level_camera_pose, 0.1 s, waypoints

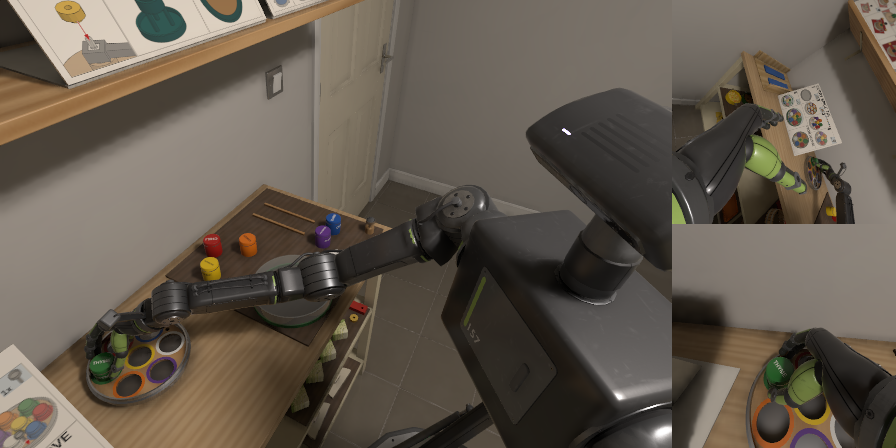R -442 744 422, -35 82 -46, -80 0 60, 56, tips 15 11 125, 24 81 125, 6 82 126, -10 41 60, -22 40 55. L 25 496 -62, -63 9 77, 72 -30 62, 96, tips 15 12 123, 21 -106 124, 4 -106 125, -13 -107 122, -28 -104 102. Base. Camera 795, 3 64 76, 100 -4 0
R389686356465582454420500560056t500500500i500500500m500500500r500500500l500500500 L506624235437509577572470562096t500500500i500500500m500500500r500500500l500500500 B500500500

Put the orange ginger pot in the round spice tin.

R392681358465582454420500560054t500501500r500499505l501499504
